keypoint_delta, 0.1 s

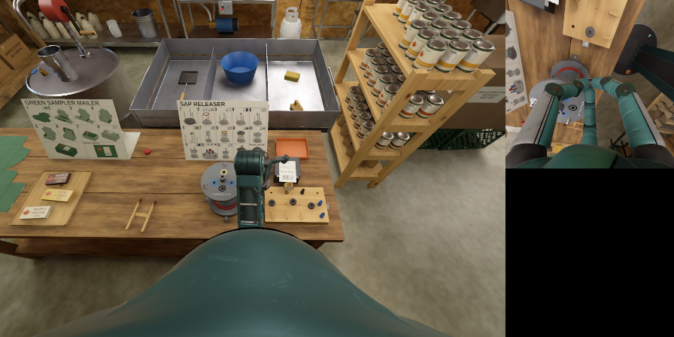R 13 650 351, 1 100 0, -26 0 -97, 6, tips 0 -10 152, 10 6 153, -10 6 153. Base. Head 1 57. Camera 900, 0 84 54, 100 0 0

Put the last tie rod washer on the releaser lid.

R459503517495500496502500504t500515491i478488485m521488485 B500500500
